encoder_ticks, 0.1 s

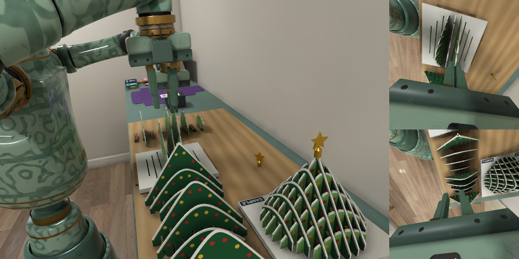R joints 140 67 -112 107 -115 130 -99, 404 -361 338, -1 1 -100, 100 3 -1, 24. L joints 105 4 -92 79 135 -108 21, 466 -44 219, -3 -2 -100, 100 1 -3, 2. Torso joints 346. Base. Camera 347 -852 472, 20 90 -38, 97 -25 -8
3645,2811,777,3271,740,3526,922,24,3248,2089,997,2951,3589,816,2282,2,346,0,0,2048

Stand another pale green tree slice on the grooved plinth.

3645,2811,777,3271,741,3525,922,24,3217,2085,991,2953,3546,841,2275,0,346,0,0,2048
